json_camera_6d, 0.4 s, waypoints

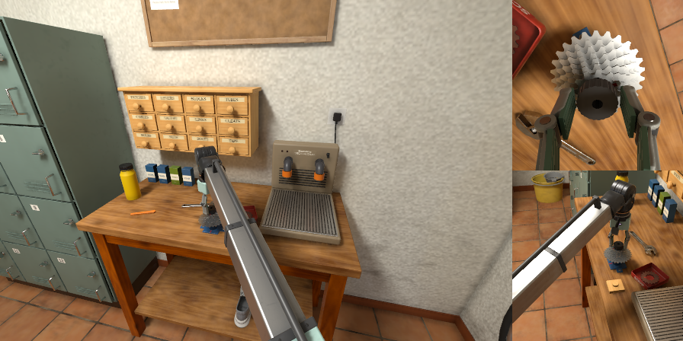R -185 154 884, 0 91 41, -61 33 -72, 46. Base. Camera 606, 0 -91 -41
{"arm": {"position": [-0.185, 0.154, 0.884], "rotation": [0.795, 0.247, -0.554, -0.607, 0.327, -0.724], "gripper": 0.046}, "base": [0.000, 0.000, 0.000]}

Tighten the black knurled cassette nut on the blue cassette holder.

{"arm": {"position": [-0.185, 0.154, 0.884], "rotation": [0.927, -0.152, 0.344, 0.376, 0.380, -0.845], "gripper": 0.046}, "base": [-0.001, 0.000, 0.000]}
